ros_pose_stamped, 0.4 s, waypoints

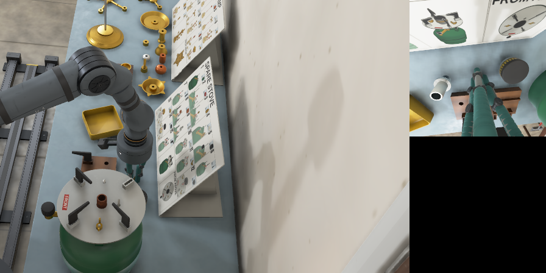R 575 194 16, 0 1 -100, 64 -77 0, 16. Camera 568 -783 1391, 13 64 -76, 99 -3 15
pose: {position: {x: 0.5747, y: 0.1940, z: 0.0159}, orientation: {x: -0.940, y: -0.341, z: -0.003, w: 0.002}}
gripper: {position: 0.0159}

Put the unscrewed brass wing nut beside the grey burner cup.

pose: {position: {x: 0.5744, y: 0.1931, z: 0.0149}, orientation: {x: -0.940, y: -0.342, z: -0.003, w: 0.001}}
gripper: {position: 0.0271}
